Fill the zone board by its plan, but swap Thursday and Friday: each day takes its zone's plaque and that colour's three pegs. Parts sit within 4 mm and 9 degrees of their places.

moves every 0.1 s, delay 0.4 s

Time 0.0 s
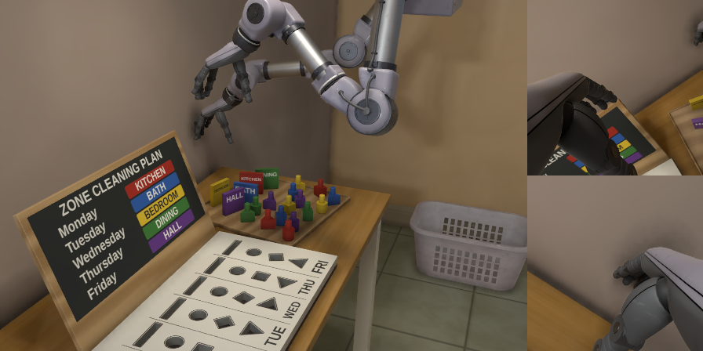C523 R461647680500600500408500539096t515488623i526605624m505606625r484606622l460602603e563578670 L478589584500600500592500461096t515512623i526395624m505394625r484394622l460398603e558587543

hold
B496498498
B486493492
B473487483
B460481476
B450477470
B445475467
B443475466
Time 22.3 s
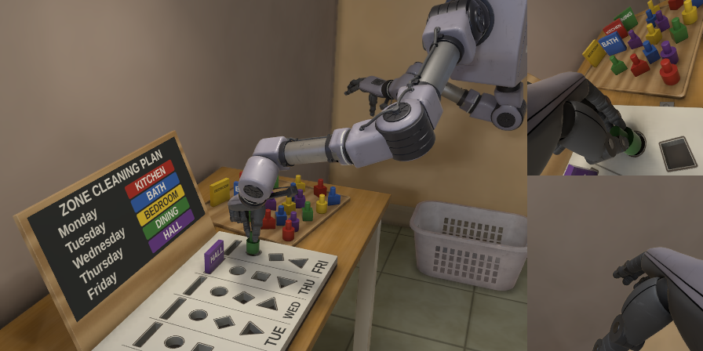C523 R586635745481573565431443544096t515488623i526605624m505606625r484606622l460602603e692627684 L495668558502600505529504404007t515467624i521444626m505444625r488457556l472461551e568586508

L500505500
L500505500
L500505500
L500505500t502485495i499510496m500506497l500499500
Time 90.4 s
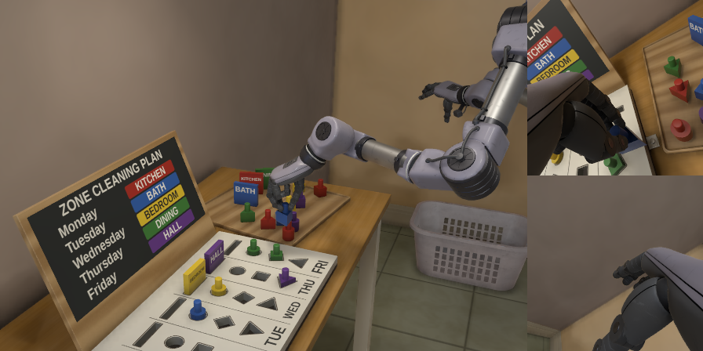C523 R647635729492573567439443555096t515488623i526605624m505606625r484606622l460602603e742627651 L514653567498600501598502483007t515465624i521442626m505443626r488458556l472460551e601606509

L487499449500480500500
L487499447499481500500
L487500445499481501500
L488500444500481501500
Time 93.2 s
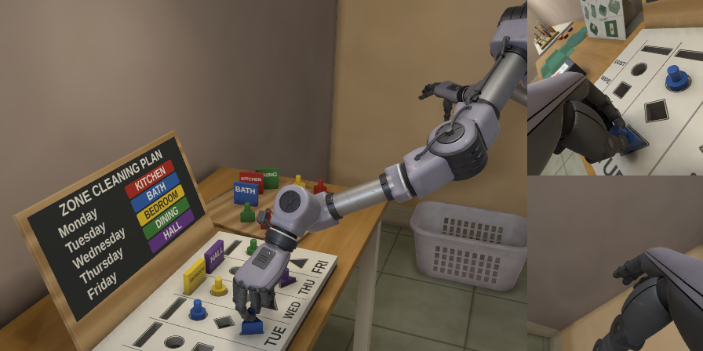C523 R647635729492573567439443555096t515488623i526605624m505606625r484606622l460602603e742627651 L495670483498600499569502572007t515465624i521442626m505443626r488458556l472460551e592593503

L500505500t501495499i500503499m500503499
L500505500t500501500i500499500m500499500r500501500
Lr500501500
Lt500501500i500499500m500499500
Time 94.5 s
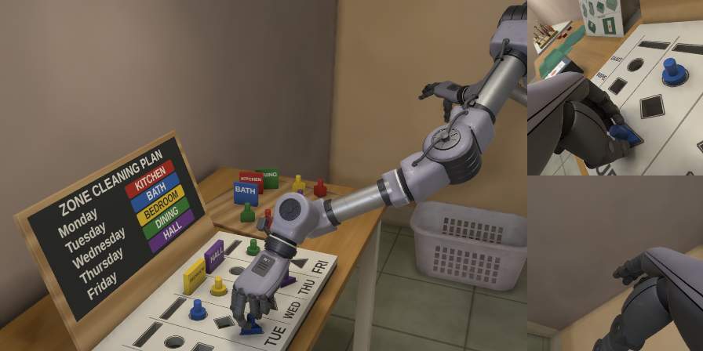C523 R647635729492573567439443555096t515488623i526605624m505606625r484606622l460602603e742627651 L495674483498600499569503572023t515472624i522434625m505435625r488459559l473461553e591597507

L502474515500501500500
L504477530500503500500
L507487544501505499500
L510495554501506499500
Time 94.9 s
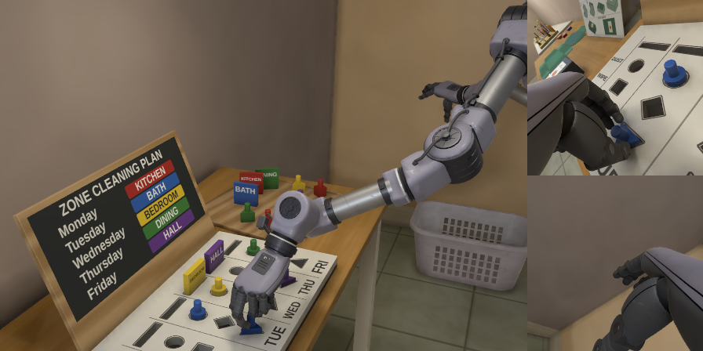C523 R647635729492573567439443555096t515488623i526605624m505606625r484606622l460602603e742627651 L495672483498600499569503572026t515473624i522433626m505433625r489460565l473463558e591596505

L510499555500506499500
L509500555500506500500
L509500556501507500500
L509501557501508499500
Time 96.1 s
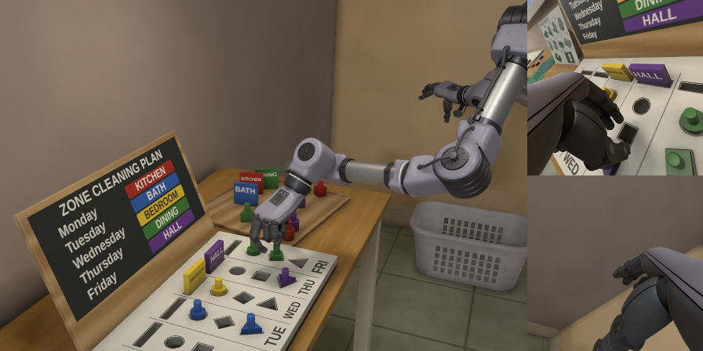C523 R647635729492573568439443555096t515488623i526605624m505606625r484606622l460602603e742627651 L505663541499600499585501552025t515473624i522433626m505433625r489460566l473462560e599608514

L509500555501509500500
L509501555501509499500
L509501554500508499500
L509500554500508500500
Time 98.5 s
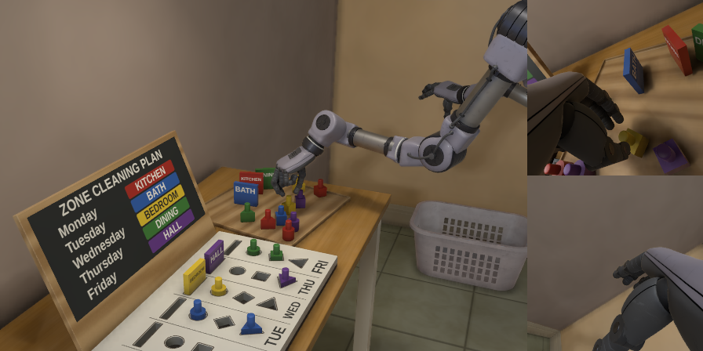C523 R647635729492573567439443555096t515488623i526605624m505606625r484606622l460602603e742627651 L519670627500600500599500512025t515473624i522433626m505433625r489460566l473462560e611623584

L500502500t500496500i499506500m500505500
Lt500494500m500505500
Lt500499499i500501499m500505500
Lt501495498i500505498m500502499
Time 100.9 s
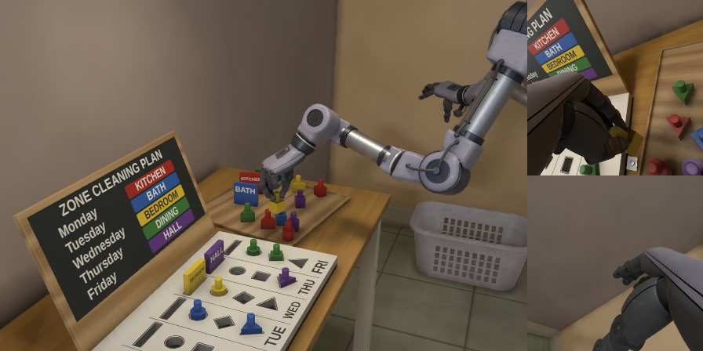C523 R647635729492573567439443555096t515488623i526605624m505606625r484606622l460602603e742627651 L508653583499600500599501515008t514467624i521443626m505444625r488458556l472461551e601621542

L487499447500499501500i499510497m500506497r500499500l500499500
L486500447500498501500
L487501447
L487503447
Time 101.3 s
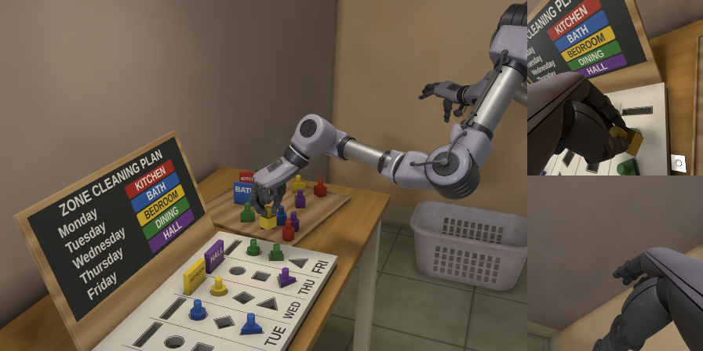C523 R647635729492573567439443555096t515488623i526605624m505606625r484606622l460602603e742627651 L503654561498600500599502516008t514467624i521443626m505444625r488458556l472461551e597610518

L487506447500499500500t502483495i499511496m500507497
L488510450t503481493i499512495m500508496
L489515452500499501500t503479493i499513495m500509496
L491521462
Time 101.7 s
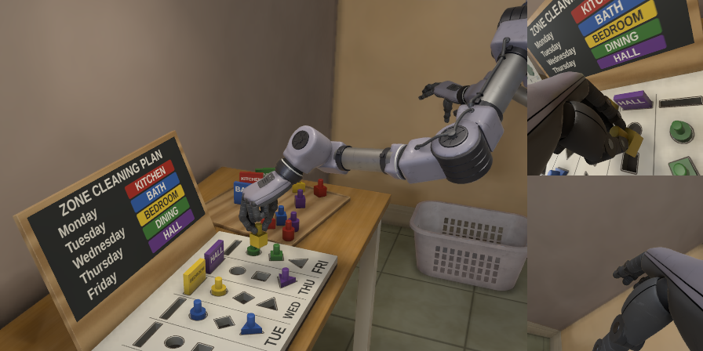C523 R647635729492573567439443555096t515488623i526605624m505606625r484606622l460602603e742627651 L497654539497600500598503518008t514467624i521443626m505444625r488457556l472460551e593592501

L494525474
L497522488
L499517496
L500509500t502482494i499511496m500507497
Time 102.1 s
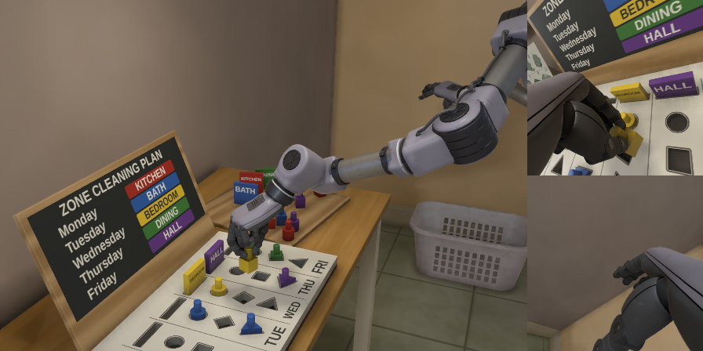C523 R647635729492573567439443555096t515488623i526605624m505606625r484606622l460602603e742627651 L492658517497600500598503519008t514467624i521444626m505444625r488457556l472460551e591583495

Lt502485495i499510496m500506497
hold
hold
L500501500501500501500
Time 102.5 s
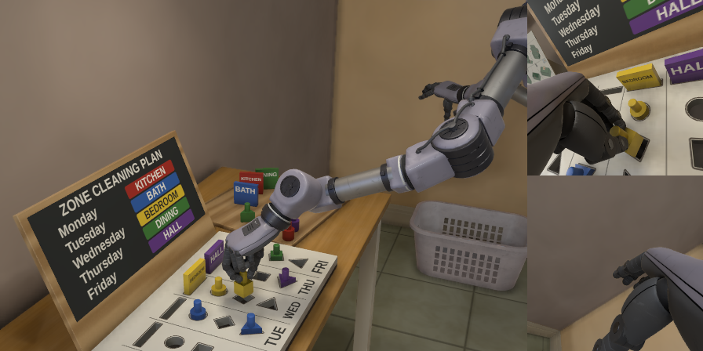C523 R647635729492573567439443555096t515488623i526605624m505606625r484606622l460602603e742627651 L490667510497600501598503519007t514466624i521444626m505444625r488457556l472460551e593592501

L500504499502499501500
L500505499
L500505500
L500504500
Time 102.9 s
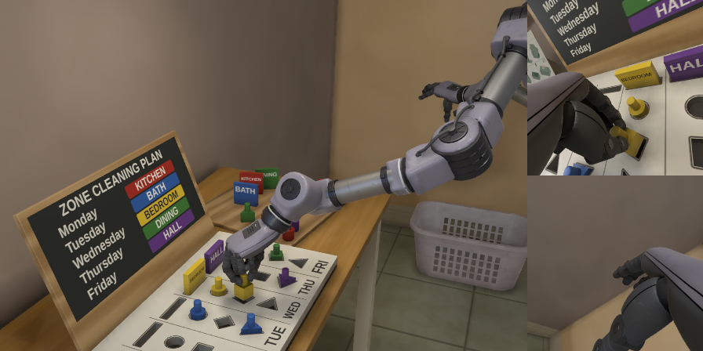C523 R647635729492573567439443555096t515488623i526605624m505606625r484606622l460602603e742627651 L490667510496600500598504520008t514467624i521444626m505444625r488457556l472460551e593592501

L500505500
L500505500
L500505500
L499505500
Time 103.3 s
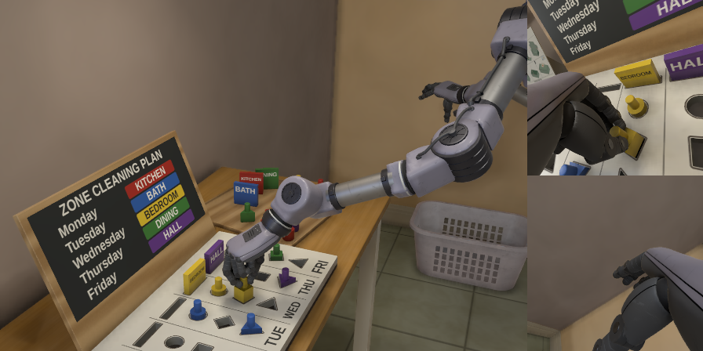C523 R647635729492573567439443555096t515488623i526605624m505606625r484606622l460602603e742627651 L490669510495600502598504520008t514467624i521444626m505444625r488457556l472460551e593594502

L499505500
L500505500t501492498i500505499m500503499
L501505500t500499500i500500501m500501500
L500503500t500501500i500499500m500499500
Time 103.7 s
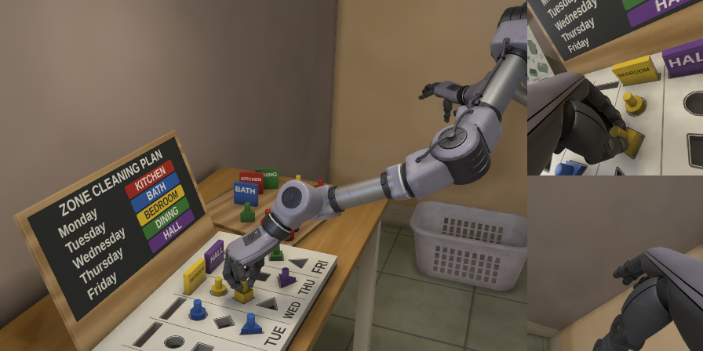C523 R647635729492573567439443555096t515488623i526605624m505606625r484606622l460602603e742627651 L491671510496600502598504520008t514467624i521444626m505444625r488457556l472460551e593596504

hold
L500501500t500501500i500499499m500499500
Lm500498500
Lt500505500i501495500m500494500
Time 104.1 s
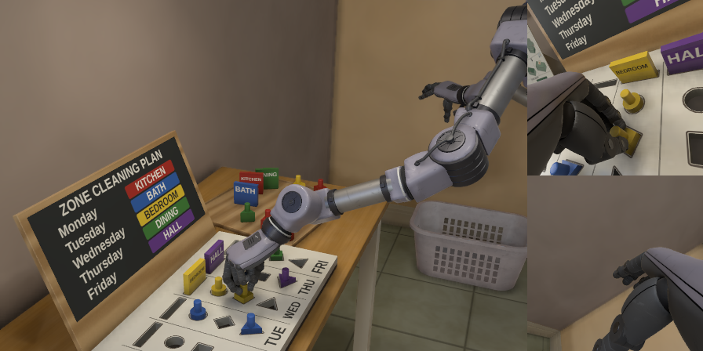C523 R647635729492573567439443555096t515488623i526605624m505606625r484606622l460602603e742627651 L491673510496600502598504520009t514468625i521443627m505443626r488457556l472460551e593598506

Lt501507499i501488499m500489499r500502504l500502504
Lt501505500i501491500m500492500r500503506l501502505
Lt501501500i500495500m500496500r500503507l501502506
Lr500501506l500501504
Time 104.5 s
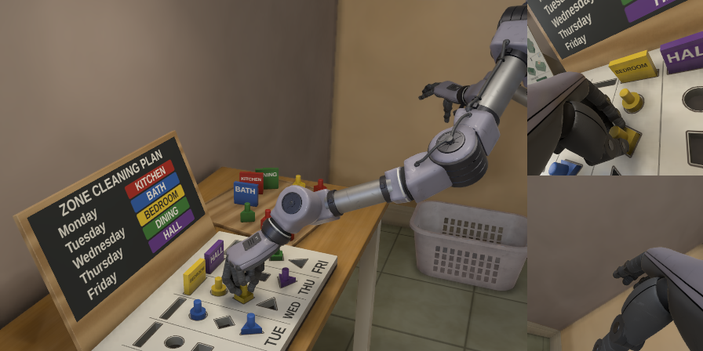C523 R647635729492573567439443555096t515488623i526605624m505606625r484606622l460602603e742627651 L490674510495600502598504520013t514469625i521441626m505441626r488457556l472460551e593598506

L500494500i500501500l500500503
L500487501t500499500l500500502
L502481511500502500500r500500501
L506480525500503500500
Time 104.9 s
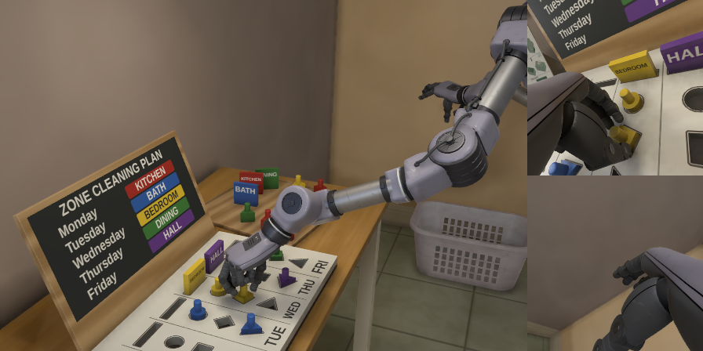C523 R647635729492573567439443555096t515488623i526605624m505606625r484606622l460602603e742627651 L490674510495600502598504520027t515475625i522432626m505433625r489460563l473462557e593598506

L510483540500504500500
L512488549500505500500
L513494553500506499500
L514496555500507499500
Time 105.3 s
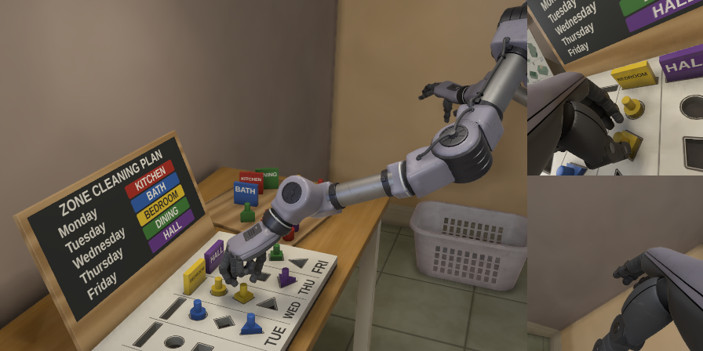C523 R647635729492573567439443555096t515488623i526605624m505606625r484606622l460602603e742627651 L491668513495600502598504519026t515473625i522433626m505433625r489460565l473462559e594594502

L514498556500507499500
L513499555500507499500
L513500555500508499500
L513500555500509499500
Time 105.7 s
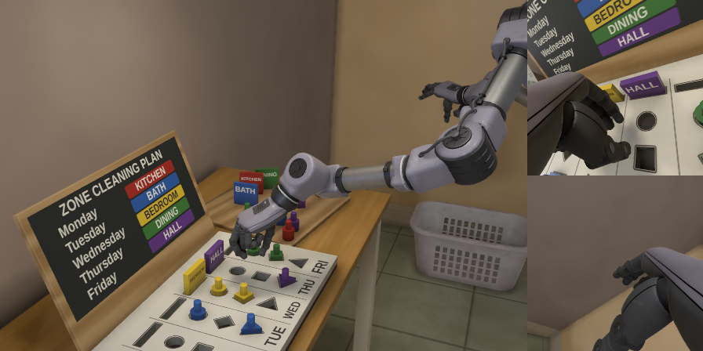C523 R647635729492573567439443555096t515488623i526605624m505606625r484606622l460602603e742627651 L496664533496600502599504512025t515473625i522433626m505433625r489460566l473462559e595595501

L514501554500509499500
L514501555500509500500
L513500554500510500500
L513500553500510499500
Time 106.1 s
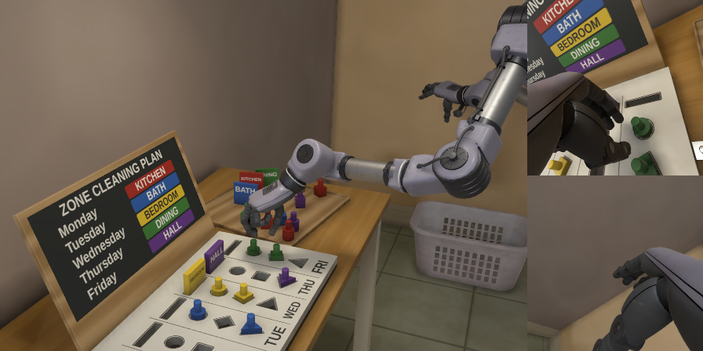C523 R647635729492573568439443555096t515488623i526605624m505606625r484606622l460602603e742627651 L502663556497600502600503501025t515473625i522433626m505433625r489460566l473462559e598607512

L513500554500510499500
L513501554500510499500
L513501555500510499500
L513500555499510500500
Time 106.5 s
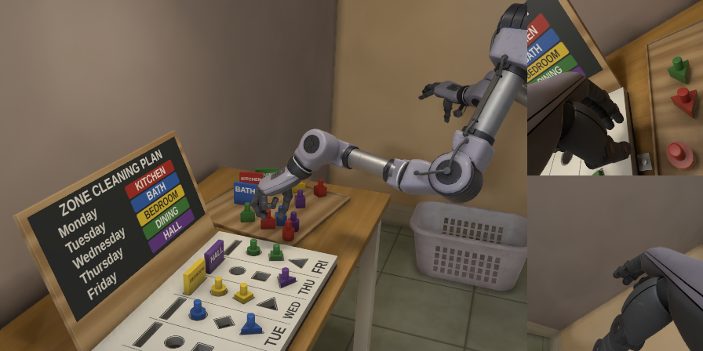C523 R647635729492573568439443555096t515488623i526605624m505606625r484606622l460602603e742627651 L507663580497600502599503487025t515473625i522433626m505433625r489460566l473462559e602618529

L513500553499509500500
L514501554500509499500
L513500554500509499500
L513500554500508500500
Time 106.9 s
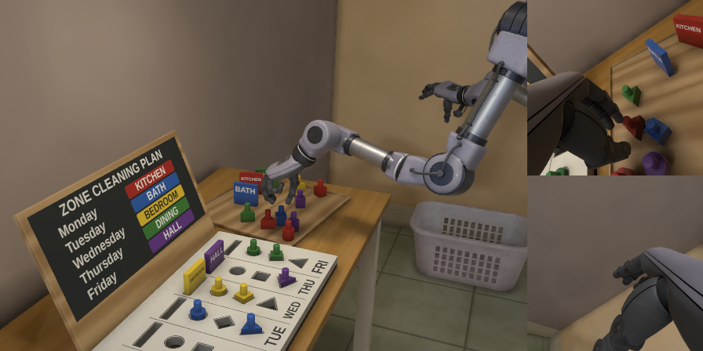C523 R647635729492573568439443555096t515488623i526605624m505606625r484606622l460602603e742627651 L513663603499600502596502473025t515473625i522433626m505433625r489460566l473462559e605624549

L513500555500508500500
L513501554500507500500
L513501553500506500500
L514502554500506500500
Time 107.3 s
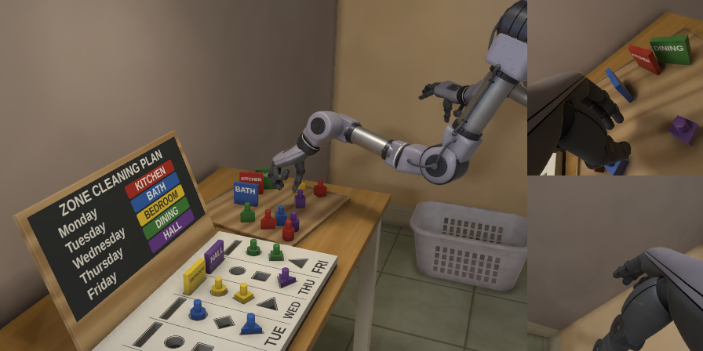C523 R647635729492573568439443555096t515488623i526605624m505606625r484606622l460602603e742627651 L518663625500600501592501460025t515473625i522433626m505433625r489460566l473462559e608625569

L512502549500505500500
L510503542500504500500
L507504529500503500500
L505505518500502500500
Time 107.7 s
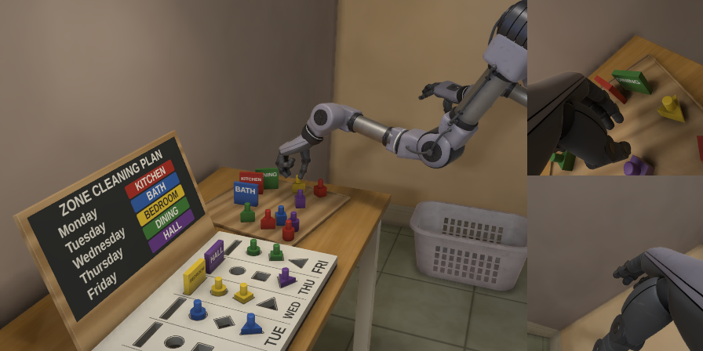C523 R647635729492573568439443555096t515488623i526605624m505606625r484606622l460602603e742627651 L524663648500600500587500451025t515473625i522433626m505433625r489460566l473462559e611621587

L502504508500501500500
L501502503
hold
hold
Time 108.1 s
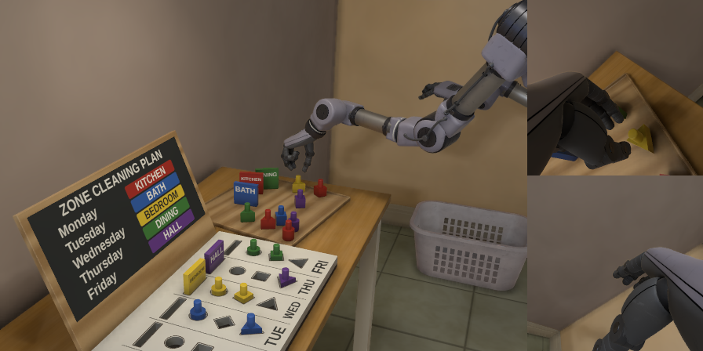C523 R647635729492573568439443555096t515488623i526605624m505606625r484606622l460602603e742627651 L528665664500600500584500446025t515473625i522433626m505433625r489460566l473462559e611615600

L500506500
L499512500
L499515500
L499514500501500500500t500497500i500503500m500502500
L500513500t500494500i499507500m500505500
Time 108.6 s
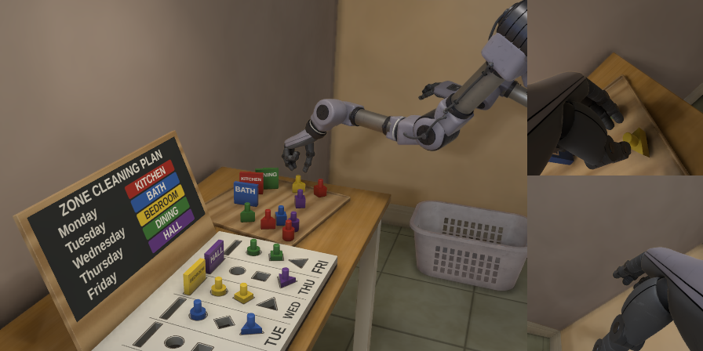C523 R647635729492573567439443555096t515488623i526605624m505606625r484606622l460602603e742627651 L528666665500600500584500446025t515473625i522433626m505433625r489460566l473462559e611614601

L500510500m500505500
L500506500t500495500i499507500m500505500
L499503500t500495500i499507500m500505500
Lt500495500i499507500m500505500
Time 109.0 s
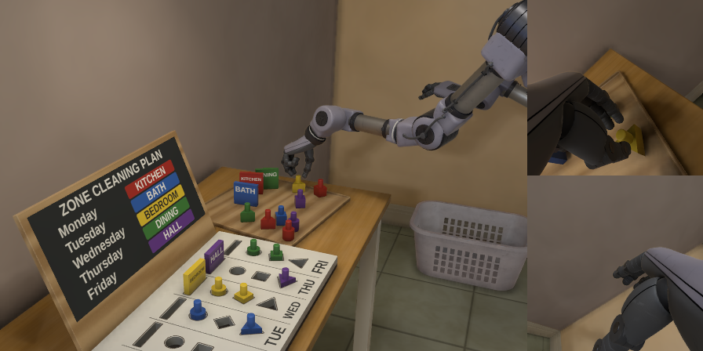C523 R647635729492573567439443555096t515488623i526605624m505606625r484606622l460602603e742627651 L528671666500600500584500446024t515473625i522433626m505433625r489460566l473462559e610614601

Lt500500499i500502499m500505500
Lt500496499i500505499m500501500
Lt501488496i499508497m500503498r500500499l500500499
Lt502481494i499511496m500506496r500500497l500500497
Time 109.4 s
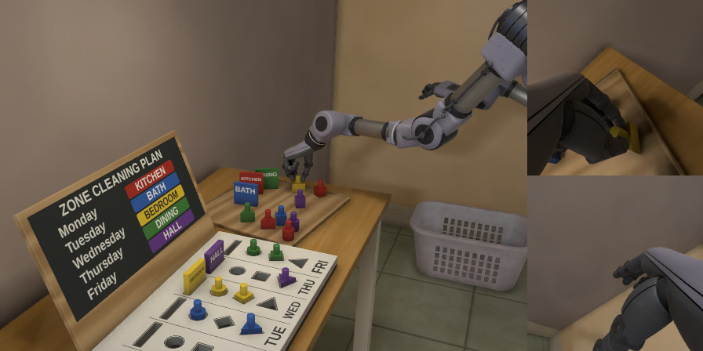C523 R647635729492573567439443555096t515488623i526605624m505606625r484606622l460602603e742627651 L528674666500600501584500446012t515467625i521441626m505440625r489460566l473462559e610614601

Lm500506497
L500499500r500500497
L500493500r500500497l500500498
L500484498l500500498
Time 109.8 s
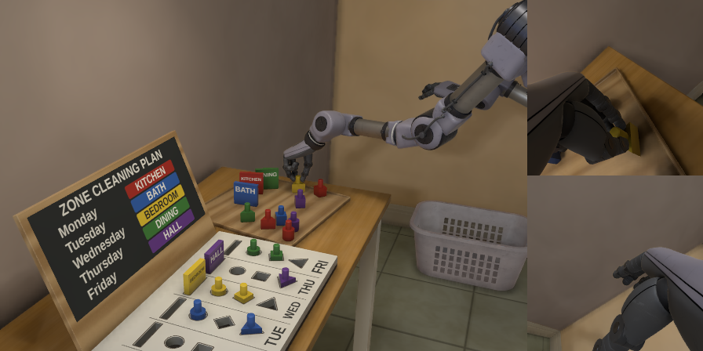C523 R647635729492573567439443555096t515488623i526605624m505606625r484606622l460602603e742627651 L528674666500600501584500446009t515467625i521443626m505442626r489460566l473462559e610614601

L499472491500498500500m500506497r500500497l500500498
L497464481500496500500r500499497l500499498
L495465467500494500500t503482494m500507497l500499498
L493471456500491500500t503480493i499511496r500499498l500499498
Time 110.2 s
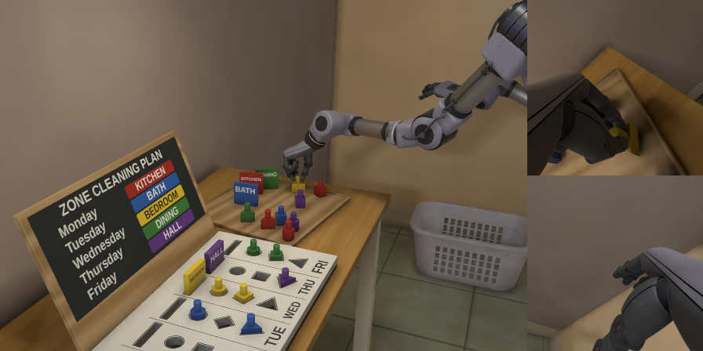C523 R647635729492573567439443555096t515488623i526605624m505606625r484606622l460602603e742627651 L528673665500600501584500446008t514466624i521444626m505442625r489460562l473462556e610614601

L492479448500489500500t503478492i499512495m500508496r500499498l500499498
L492487446499488500500m500509496
L492493445499487500500r500499499l500499499
L491496443500485500500r500499499l500499499
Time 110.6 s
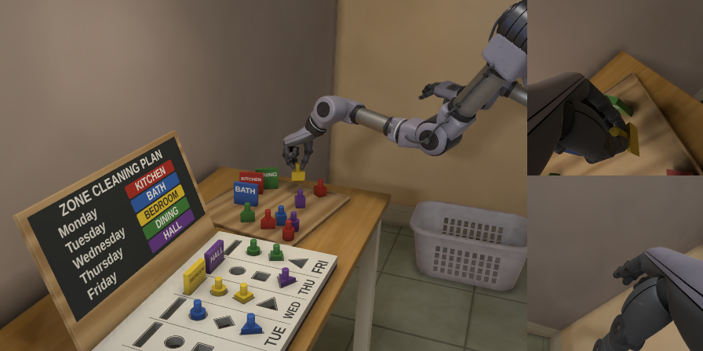C523 R647635729492573567439443555096t515488623i526605624m505606625r484606622l460602603e742627651 L527660658500600501587501450008t514466624i521444626m505442625r488459558l473462553e612618596

L491499444500485500500
L491500443500484500500t503481494i499511497m500507497
L491500443500482500500t503484495i499509497m500506497
L492500444500481500500
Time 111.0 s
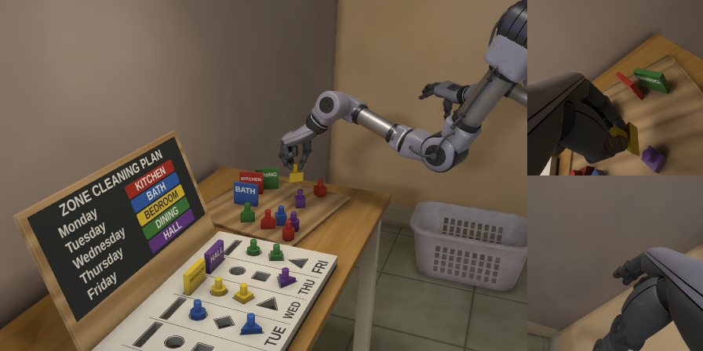C523 R647635729492573567439443555096t515488623i526605624m505606625r484606622l460602603e742627651 L524654636499600501594501466007t514466624i521444626m505442625r488458556l472460551e613624582

L492500446499481500500t503483495i499511496m500507497
L491500446499481501500t502484495i499510496m500506497
L491500446499481501500t502483494m500507497
L492500446500481500500t502484494m500506497
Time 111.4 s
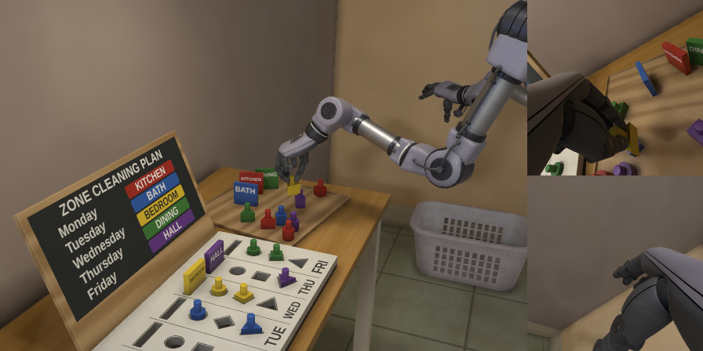C523 R647635729492573567439443555096t515488623i526605624m505606625r484606622l460602603e742627651 L520653612499600502599501489008t515465625i521444626m505442625r488457555l472460551e610627564

L492500445500480500500t503484495
L491499445499480501500
L491499446499481501500
L492500445500481500500
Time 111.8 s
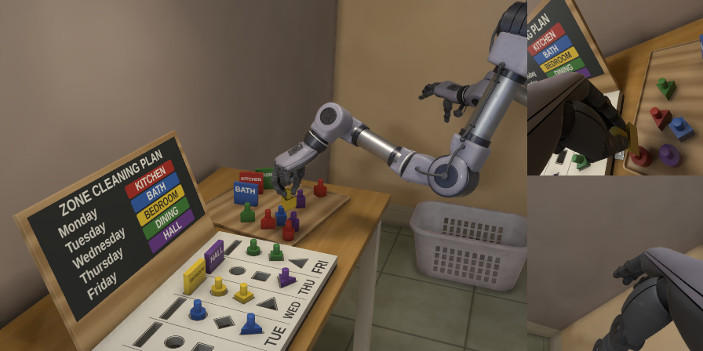C523 R647635729492573567439443555096t515488623i526605624m505606625r484606622l460602603e742627651 L516653589498600501599502517008t515466625i521444626m505442625r488457555l472460551e607625547

L492500444500482500500
L491499444499483500500
L491500445499484500500
L491501444500484500500t502483494
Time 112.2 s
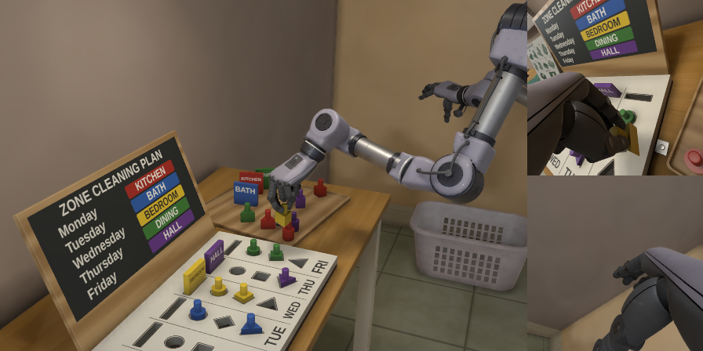C523 R647635729492573567439443555096t515488623i526605624m505606625r484606622l460602603e742627651 L513653566497600500590503544008t515466625i521444626m505442625r488457555l472460551e603619529

L492502443500486501500t502482494i499511496m500507497
L492504444499487501500t502481494
L492509446499488500500t503479492i499513495m500508496
L492514448500489500500t503481494i499512496m500508497
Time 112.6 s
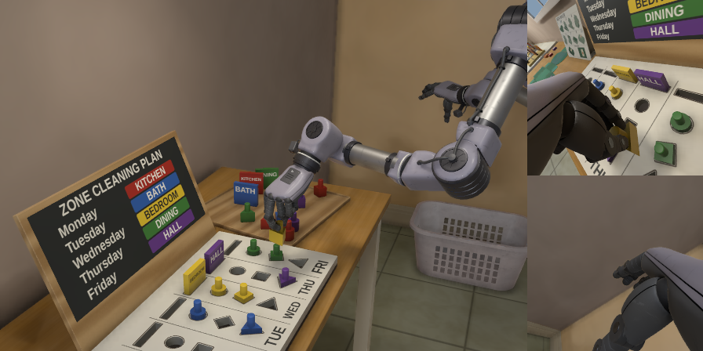C523 R647635729492573567439443555096t515488623i526605624m505606625r484606622l460602603e742627651 L509653542497600499576503565008t515466625i521444626m505442625r488457555l472460551e598606511

L494520458500491500500t503480492i499513495m500509496
L496524470499494500500t503479492
L498523485500497500500
L500517495
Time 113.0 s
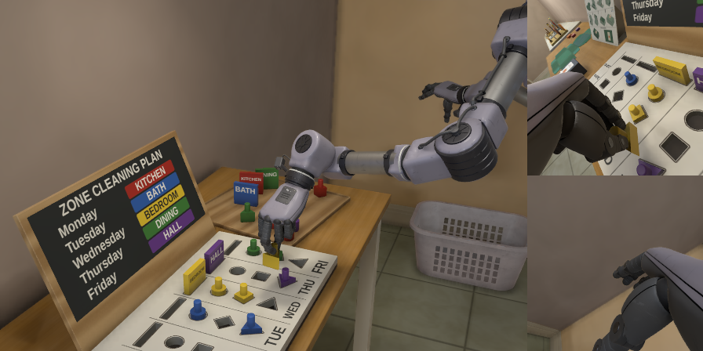C523 R647635729492573567439443555096t515488623i526605624m505606625r484606622l460602603e742627651 L506656519497600498562503579007t515465625i521444626m505442625r488457555l472460551e594591499

L500509499t503482494i499512496m500508497
Lt503485495i499510496m500507497
L500501501499500500500
Lt502485495
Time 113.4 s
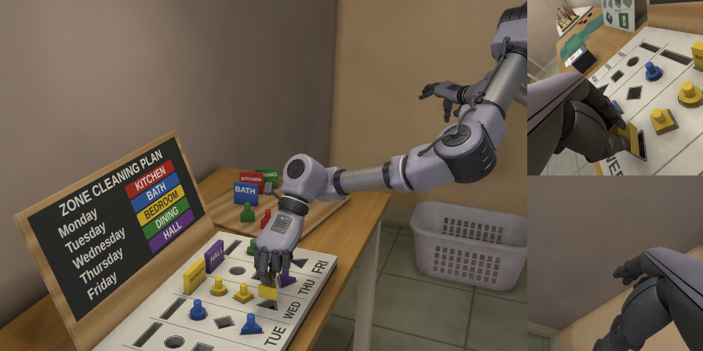C523 R647635729492573567439443555096t515488623i526605624m505606625r484606622l460602603e742627651 L504665505497600498554503584007t515465624i521444626m505442625r488457555l472460551e595594501

L500500501m500506497
hold
hold
hold
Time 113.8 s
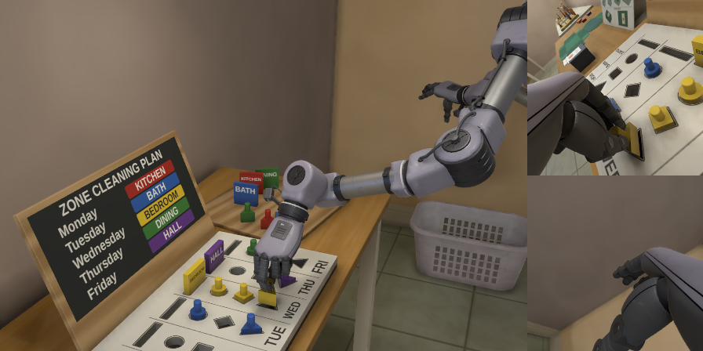C523 R647635729492573567439443555096t515488623i526605624m505606625r484606622l460602603e742627651 L504667505497600498554503584008t515465625i521443626m505442625r488457555l472460551e595597503

L499499500
hold
hold
hold
hold
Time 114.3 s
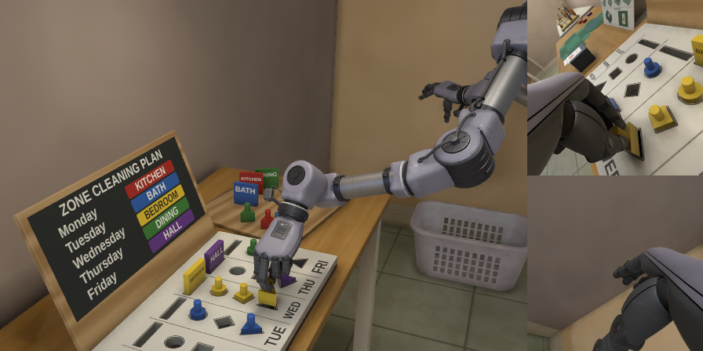C523 R647635729492573567439443555096t515488623i526605624m505606625r484606622l460602603e742627651 L504667505497600497554504584008t515465625i521443626m505442625r488457555l472460551e595597503

L500502500501500500500
L501504499502500500500
L501506499
L501505499
L500505500
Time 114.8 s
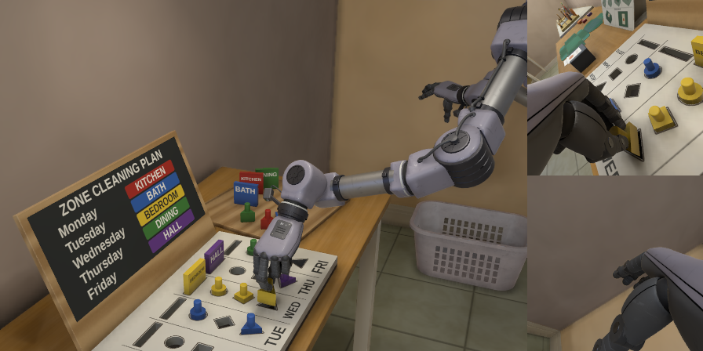C523 R647635729492573567439443555096t515488623i526605624m505606625r484606622l460602603e742627651 L504667505497600498554504584008t515465625i521443626m505442625r488457555l472460551e595597504

L500505500
L500506500
L500506500
L500505500
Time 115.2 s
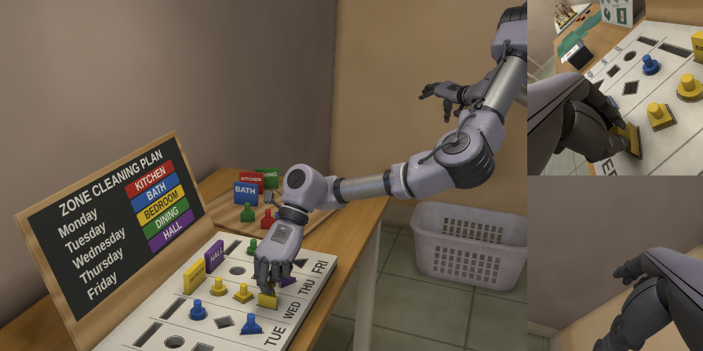C523 R647635729492573567439443555096t515488623i526605624m505606625r484606622l460602603e742627651 L504669505497600499554502584008t515465625i521443626m505442625r488457555l472460551e596598504

L500505500t501488497i499507498m500505498
L500505500t500496499i500503499m500502499
L500505500t500501500i500499500m500499500
L500503500
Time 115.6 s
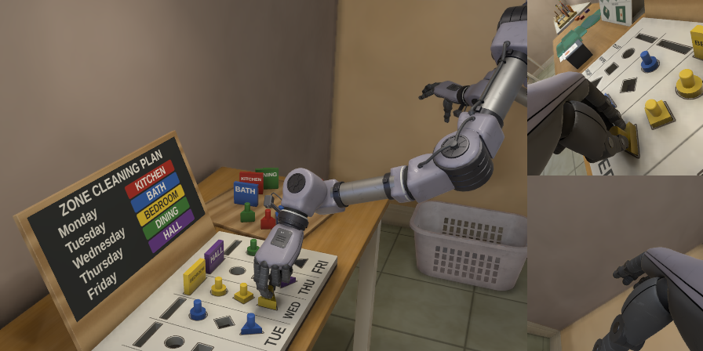C523 R647635729492573567439443555096t515488623i526605624m505606625r484606622l460602603e742627651 L504671505497600499554502584008t515465625i521443626m505442625r488457555l472460551e596600506

Li500499500m500499500
Lt500501500i500499500m500499500
Lt500503500i500497500m500497500
Lt500507499i501491499m500493499r500501503l500501502
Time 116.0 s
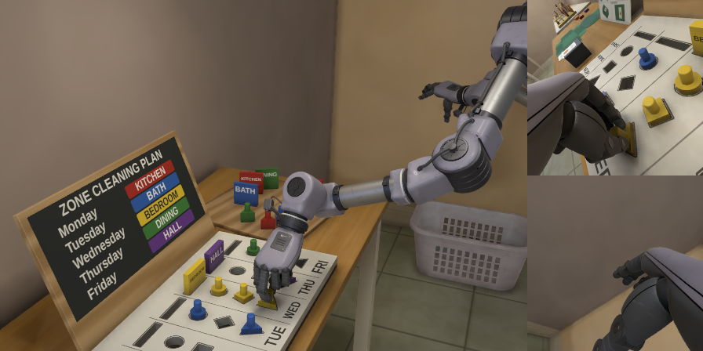C523 R647635729492573567439443555096t515488623i526605624m505606625r484606622l460602603e742627651 L504673505497600499554502584010t515467625i521442626m505441625r488457555l472460551e596602507

Li501490499m500492500r500501505l500501504
L500501500t500503499i501494499m500495500r500501506l500501504
L501501500t500501500m500499500r500501506l500501505
Lm500501500r500501505l500501504
Lr500501504l500501504
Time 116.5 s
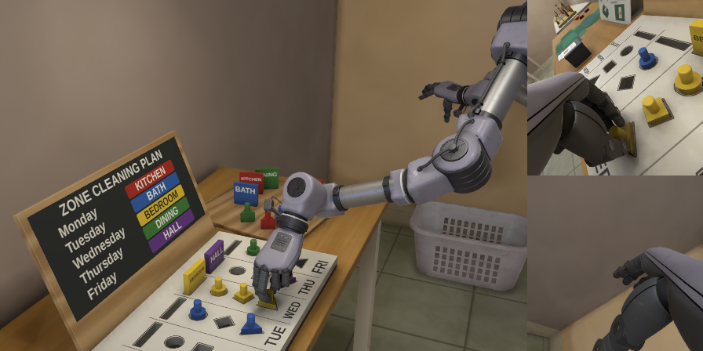C523 R647635729492573567439443555096t515488623i526605624m505606625r484606622l460602603e742627651 L504674505497600499554502584020t515472624i522436626m505436625r488458557l472460552e596602508

hold
Li500501500
L500496500
L500489500
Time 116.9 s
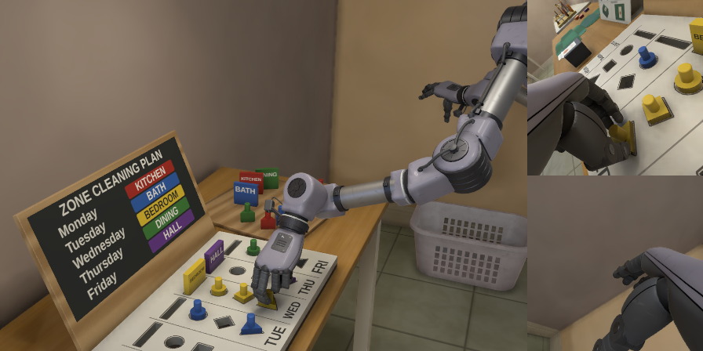C523 R647635729492573567439443555096t515488623i526605624m505606625r484606622l460602603e742627651 L504674505497600499554502584026t515474624i522432625m505433625r489459564l473462558e596602507

L501482506500501499500
L503476516500502499500
L505477530500503500500
L507487543500504500500
L510496552501506499500
